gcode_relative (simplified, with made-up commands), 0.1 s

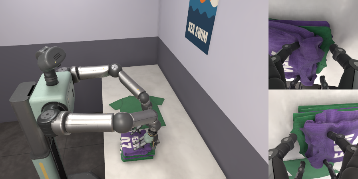R 594 -120 900, -9 18 -98, -100 -1 9, 63, tips 0 -44 145, 23 103 129, 0 37 147, -23 99 133. L 596 15 900, -6 -5 -100, 100 1 -6, 62, tips 0 44 145, 23 -103 129, 0 -36 147, -23 -102 129. Base. Camera 361 -995 1939, 13 83 -54, 99 -17 -1

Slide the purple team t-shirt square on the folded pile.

T1 G91 G1 X0.0 Y-0.3 Z7.1 A0.0 B0.0 C0.0 S67.4
T1 M100 (middle) 0.0 1.6 0.0
T2 G91 G1 X0.2 Y0.0 Z7.0 A0.0 B0.0 C0.0 S67.2
T2 M100 (middle) 0.0 -2.5 -0.4
